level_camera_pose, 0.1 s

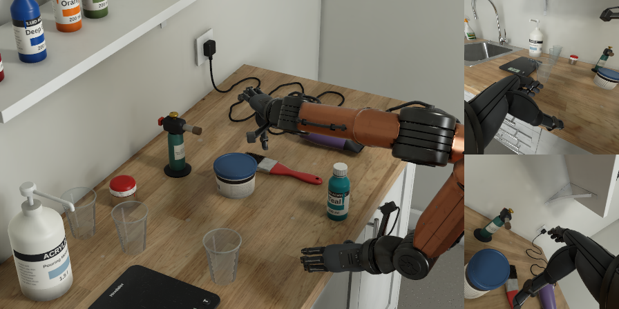R 28 889 1496, -19 88 44, -36 -48 80, 81, tips 13 -29 92, 18 107 92, 3 108 93, -11 109 90. L 164 987 1172, -20 57 80, 97 -1 25, 72, tips 13 3 105, 18 -82 105, 3 -81 105, -11 -82 102. Camera 1085, -1 54 84, 100 2 0
R507722624481588544464452580081t500500500i500500500m500500500r500500500 L541747543480557580597499525072t500500500i500500500m500500500r500500500

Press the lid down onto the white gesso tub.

done
